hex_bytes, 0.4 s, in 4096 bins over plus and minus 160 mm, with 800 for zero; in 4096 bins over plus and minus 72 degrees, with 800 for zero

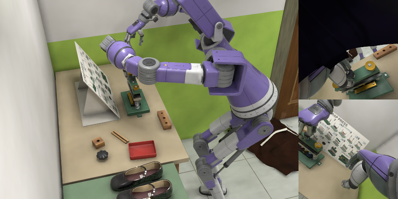R -110 932 1793, 0 100 0, -95 0 -32, 43, tips 15 18 124, 24 76 125, 6 76 126, -10 41 66. L -117 983 1537, -1 100 -1, -94 -1 -34, 34, tips 15 -22 124, 23 -72 125, 7 -71 125, -10 -41 66. Base. Camera 1155, -2 59 80, 100 3 0

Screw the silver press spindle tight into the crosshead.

8008008008008008008C28008008008008008008008008008008008007FD80C8047FC7F82DEA5D800800800800800800800800800800800800800800800
